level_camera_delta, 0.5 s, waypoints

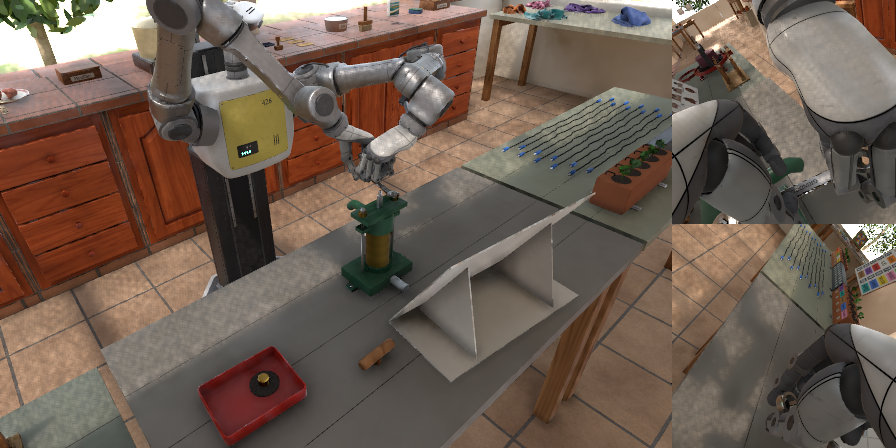R 46 563 1042, 9 99 -15, 85 0 53, 5, tips 17 40 134, 26 62 135, 6 61 135, -11 43 71. L 80 544 976, -13 98 15, 86 4 51, 9, tips 17 -33 123, 18 -69 124, 7 -47 80, -11 -43 71. Base. Camera 765, -2 57 82, 100 3 0

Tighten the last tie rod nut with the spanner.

R519499511500505499495t500501500i500500500m500500500r500500500 L508501505500512500501t500500500i500500500m500500499r500500500 B500500500
